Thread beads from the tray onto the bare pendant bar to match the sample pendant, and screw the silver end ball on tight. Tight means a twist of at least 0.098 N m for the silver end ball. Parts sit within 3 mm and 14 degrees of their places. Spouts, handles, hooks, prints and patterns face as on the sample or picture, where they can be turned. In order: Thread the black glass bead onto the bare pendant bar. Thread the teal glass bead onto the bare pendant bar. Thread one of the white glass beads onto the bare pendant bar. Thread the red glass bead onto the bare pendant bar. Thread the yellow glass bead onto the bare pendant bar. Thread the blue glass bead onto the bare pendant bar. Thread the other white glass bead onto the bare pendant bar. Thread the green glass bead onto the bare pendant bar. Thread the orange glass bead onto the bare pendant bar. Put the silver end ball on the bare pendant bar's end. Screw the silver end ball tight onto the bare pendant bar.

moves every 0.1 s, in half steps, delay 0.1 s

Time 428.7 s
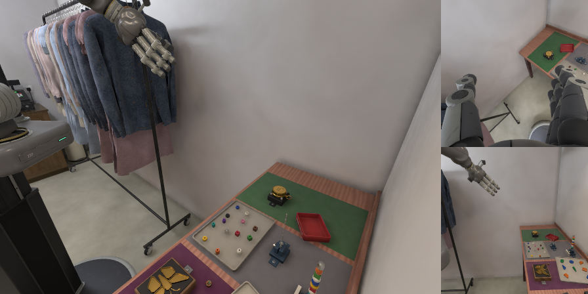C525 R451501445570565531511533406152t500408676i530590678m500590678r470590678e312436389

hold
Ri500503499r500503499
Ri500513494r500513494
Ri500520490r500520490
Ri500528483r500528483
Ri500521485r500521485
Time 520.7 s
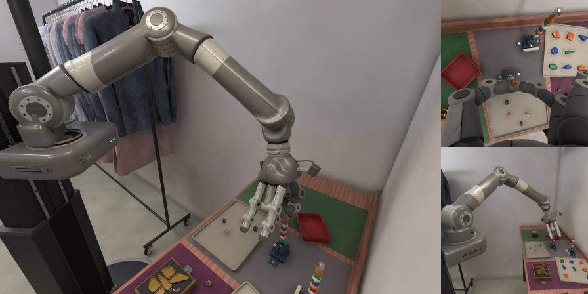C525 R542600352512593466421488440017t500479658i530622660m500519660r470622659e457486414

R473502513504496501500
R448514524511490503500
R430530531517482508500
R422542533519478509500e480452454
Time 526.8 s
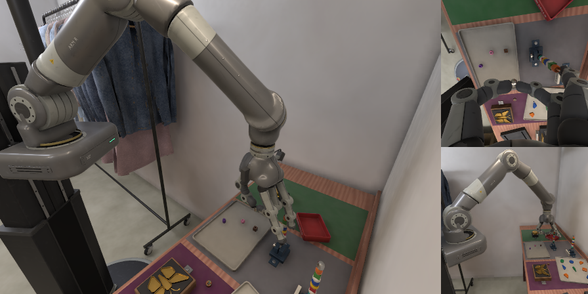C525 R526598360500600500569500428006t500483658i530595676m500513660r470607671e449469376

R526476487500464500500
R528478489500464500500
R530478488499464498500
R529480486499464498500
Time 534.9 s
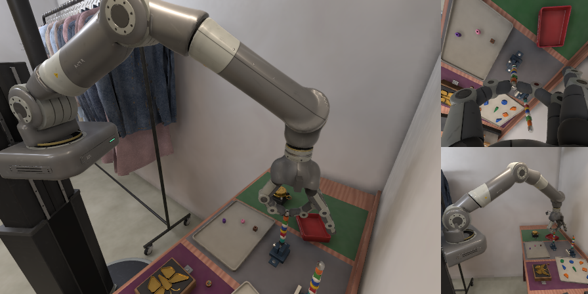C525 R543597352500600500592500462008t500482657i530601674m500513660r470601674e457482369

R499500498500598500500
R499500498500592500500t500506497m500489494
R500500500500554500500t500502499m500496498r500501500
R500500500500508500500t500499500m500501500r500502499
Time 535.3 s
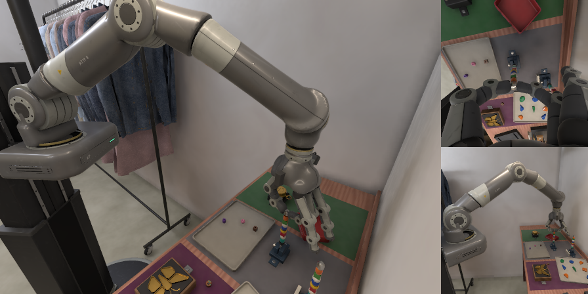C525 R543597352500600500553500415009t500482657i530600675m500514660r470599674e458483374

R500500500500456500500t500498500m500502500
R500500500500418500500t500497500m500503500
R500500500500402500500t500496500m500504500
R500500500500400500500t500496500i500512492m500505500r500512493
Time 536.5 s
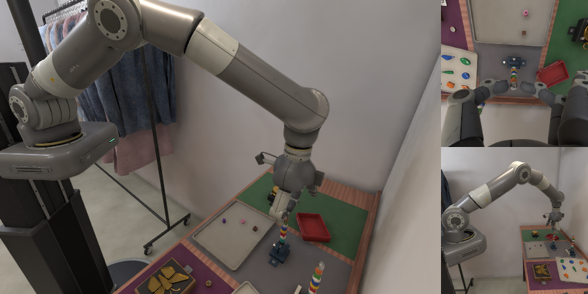C525 R543597353500600500549500587020t500477658i530623659m500521660r470622659e454484359

R498500499501402502500r500503497
R498500501501402502500e493510475
R500500500500402500500
R498500501500402500500t500504500m500496500r500502498
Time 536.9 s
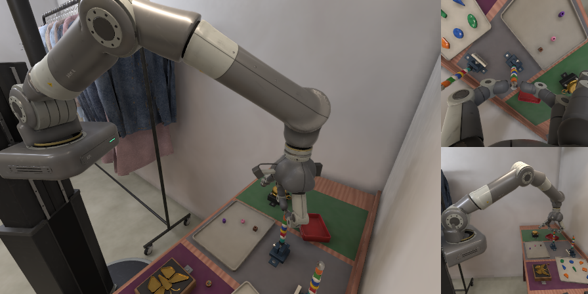C525 R543597352500600500474500597020t500477658i530625657m500520660r470622659e453486354

R498500501500402500500t500505500m500495500
R499500498500408500500m500495500
R500500500500444500500t500499500m500495500
Rm500495500
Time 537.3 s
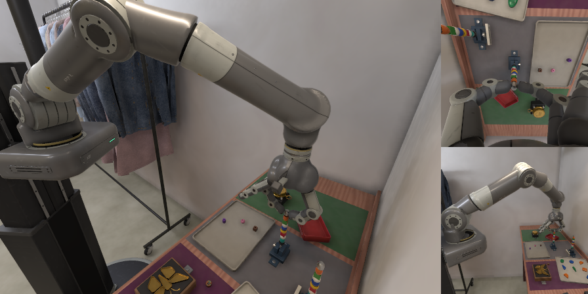C525 R542597352500600500422500563012t500481658i530625657m500516661r470622660e453487350

R501500502t500501499i500499501m500497498
R502500499500500500500t500506497i500496503m500492495r500499500
R502500499t500510495i500493506m500488492r500496504
Ri500493506m500487492r500493506
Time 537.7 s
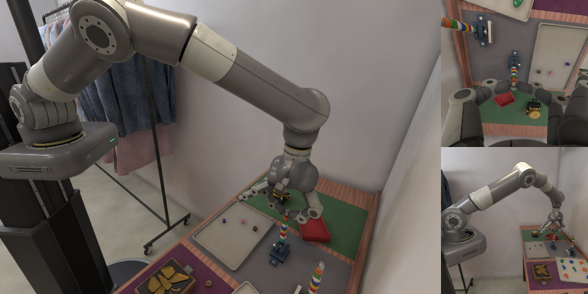C525 R542597352500600500422500562010t500481657i530622659m500514660r470619662e453487350

R501498502500508500500t500509496i500492506m500486492r500493505
R501498502500544500500i500492506r500493505
R501498502500582500500i500492506r500494504
R501498502500598500500i500492505r500493504
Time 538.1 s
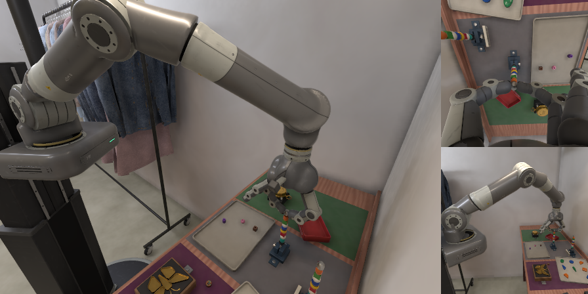C525 R543597352500600500446500584008t500482657i530612667m500514659r470610669e453486352

R502500501500598500500i500493505m500486492e504496515
R502500501500598500500r500494503
R502500501500600500500i500496502r500494503
R502500501500600500500i500501499r500494503
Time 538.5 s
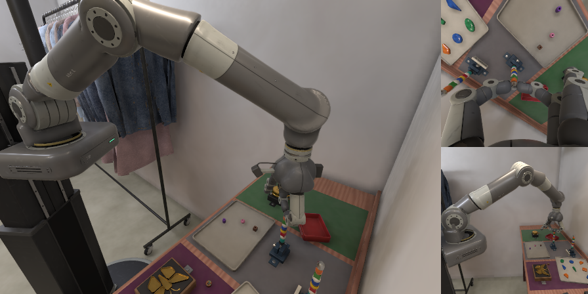C525 R543597352500600500521500598008t500482657i530605672m500514659r470602673e454485356

R502498501500600500500r500494503
R502498499500600500500i500498501r500495502
R502500499500598500500
R502500499500598500500
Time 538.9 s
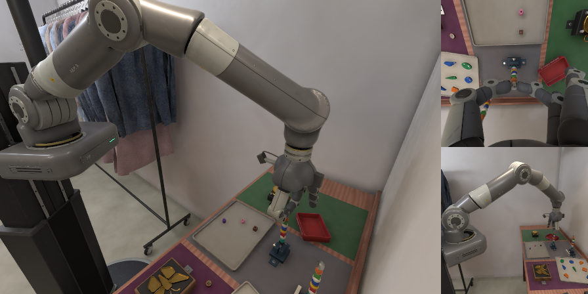C525 R543597352500600500584500555008t500482657i530604673m500513659r470596676e455483362

R502500499500600500500
R501500498500600500500i500498501r500499501
R501500498500598500500
R501500498500598500500e505500517
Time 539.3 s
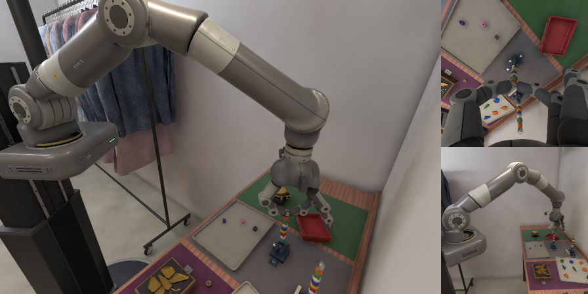C525 R543597352500600500598500481008t500482657i530601674m500513659r470595676e457483368

R499500498500600500500i500498501
R499500498500598500500
R499500498500592500500t500506497m500489495
R499500498500554500500t500502499i500501500m500496498
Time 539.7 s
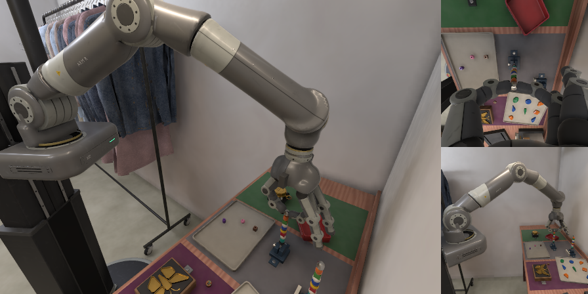C525 R543597352500600500558500419008t500482657i530600675m500514660r470595677e458483373

R499500498500508500500t500499500m500501500
R500500500500456500500t500498500m500502500
R500500500500416500500t500497500m500503500
R500500500500402500500t500496500m500503500
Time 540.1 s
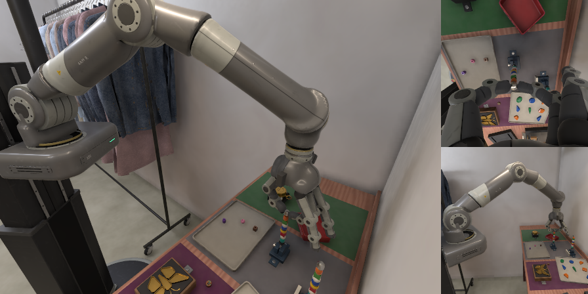C525 R543597352500600500578500437013t500480657i530601674m500516660r470595677e457483371

R500500500500402500500m500503499
R500500500500402500500i500503498r500504498
R501500502500400500500t500499500i500513491m500502500r500517491
R499500502500400500500i500515490r500519489
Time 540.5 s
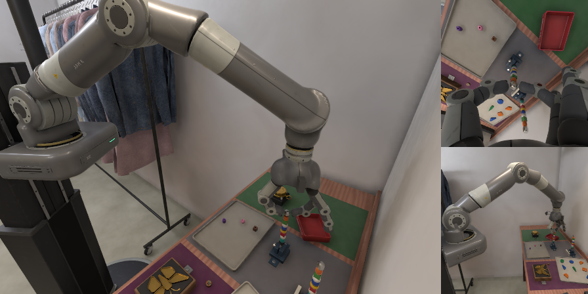C525 R543597352500600500600500510019t500477657i530605672m500519659r470600674e456483365

R498500501500402500500t500500501i500512491r500516490
R499500502500402500500i500511491r500512491
R501500502500402500500i500509492m500501500r500511491
R500500500500402500500r500509493
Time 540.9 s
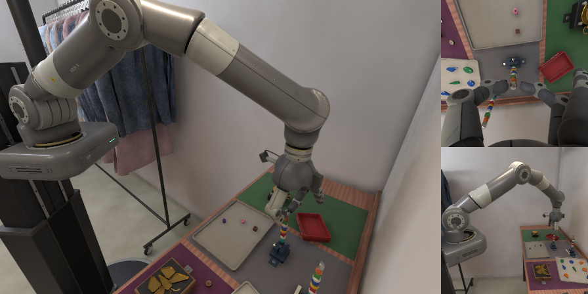C525 R543597352500600500565500576020t500477658i530620660m500520660r470619662e455484360

R498500501500402500500i500504497
R498500499500402500500
R498500501500402500500
R500500500500402500500
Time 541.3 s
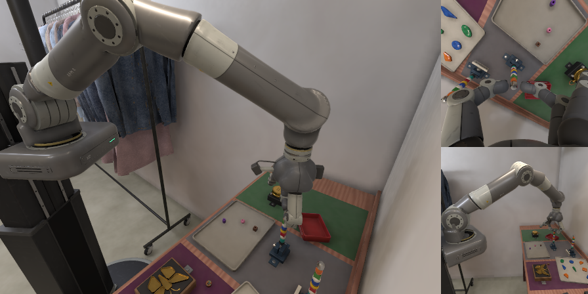C525 R543597353500600500493500600020t500477658i530625657m500520660r470624657e454485355

R500500500500402500500t500505500m500496501
R498500501500402500500e496510476
R498500499500408500500t500505500m500495500
R499500498500444500500t500499500m500494500
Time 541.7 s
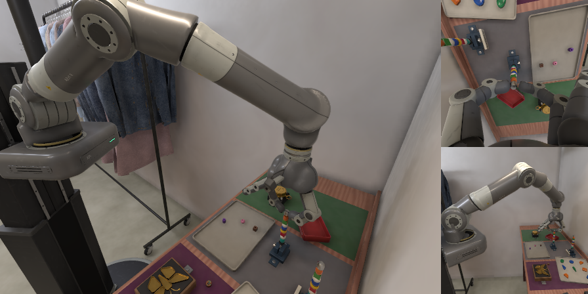C525 R543597352500600500433500574014t500480658i530625657m500517661r470624657e453486351

Rm500494499
Rt500501498m500497498
R501500502500500500500t500506497i500497503m500493495r500497503
Rt500510495i500493506m500488492r500493506
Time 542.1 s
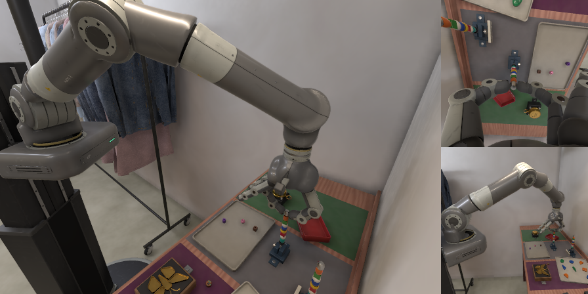C525 R542597352500600500422500562011t500480658i530624658m500514660r470624658e452487350

Ri500491508m500487492r500493506
Rt500509496i500492506m500486493r500492506
R500498500t500509496i500492506r500492506
R500498500500524500500i500494504r500492506
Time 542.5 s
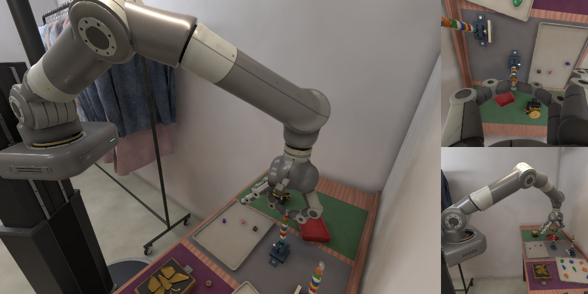C525 R543597352500600500422500562008t500482657i530611668m500513660r470614665e453487350

R501498502500566500500i500498502m500486492r500492505
R501500502500592500500r500492505
R501500502500598500500
R502498501500600500500i500499500r500494504
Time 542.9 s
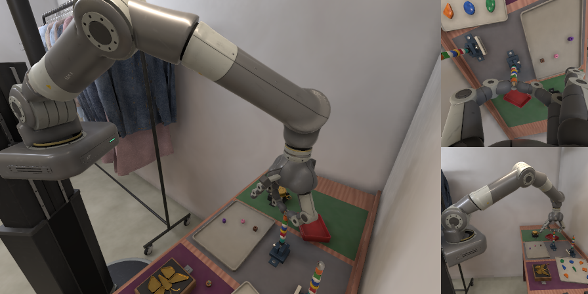C525 R543597352500600500473500596008t500482657i530608670m500513660r470605671e453485353

R502500501500600500500i500497502r500495503
R502500501498598501500i500496502
R502498501500598500500i500496502r500499500e505496517
R502498499500600500500
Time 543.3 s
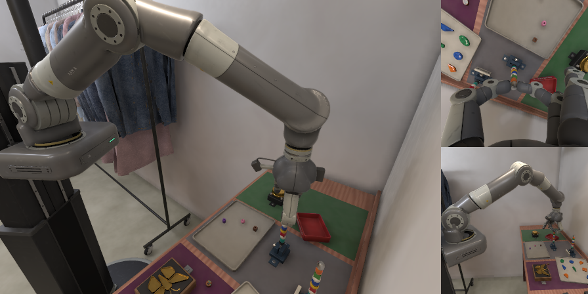C525 R543597352500600500548500588008t500482657i530603673m500513660r470600674e454484358

R502500499500600500500i500496502r500499500
R502500499500600500500i500496502r500497501
R502500499500598500500
R502500499500598500500i500497501r500496502
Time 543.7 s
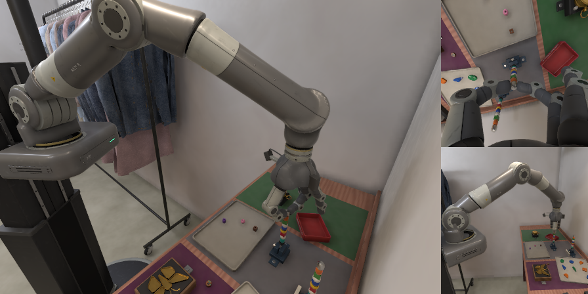C525 R543597352500600500596500529008t500482658i530599674m500513660r470598675e456483363

R502500499500600500500
R501500498500600500500i500497501r500497501
R499500498500600500500
R499500498500600500500
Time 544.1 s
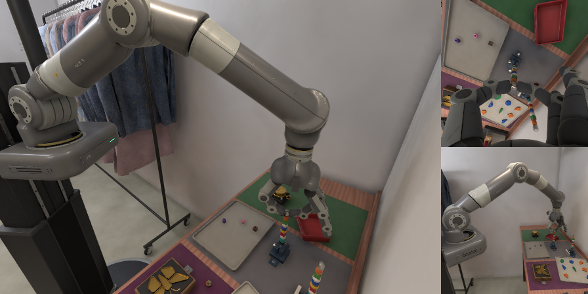C525 R543597352500600500588500453008t500482657i530596676m500513660r470594676e457483369

R499500498500598500500
R499500498500574500500t500505498m500493497
R500500500500532500500t500501500m500499500
R500500500500482500500t500498500m500501500
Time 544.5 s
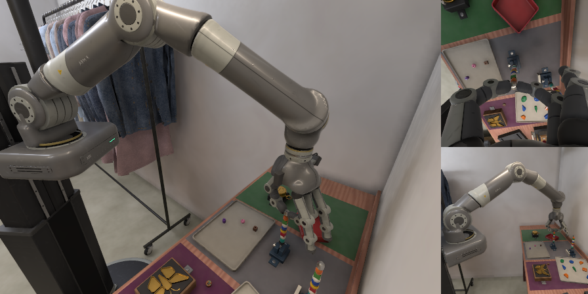C525 R543597352500600500552500415009t500482658i530596676m500514660r470594676e458483374

R502500499500434500500t500497500m500502500
R502500499500408500500t500496499m500503499
R500500500500400500500t500496499m500504499
R498500501500400500500t500496500e494502469
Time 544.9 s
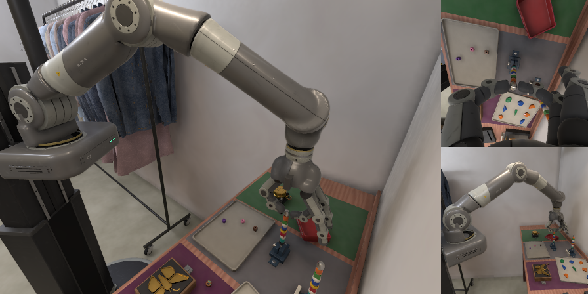C525 R544597352500600500592500462016t500478657i530596676m500517660r470594676e457483369

R498500501500402500500t500499500i500507497m500503500r500507497
R501500502500402500500i500516491r500516491
R501500502500400500500i500519489r500517491
R499500502500400500500i500516489r500516490
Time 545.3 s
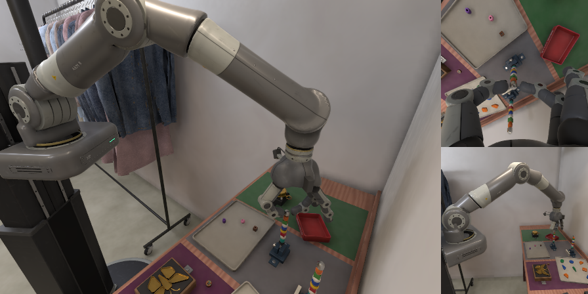C525 R544597352500600500593500537020t500477657i530610668m500520660r470608669e456483363

R498500501500402500500i500513490r500514490
R498500501500402500500i500509492r500512491
R498502501500402500500i500506495
R498500501500402500500r500504496
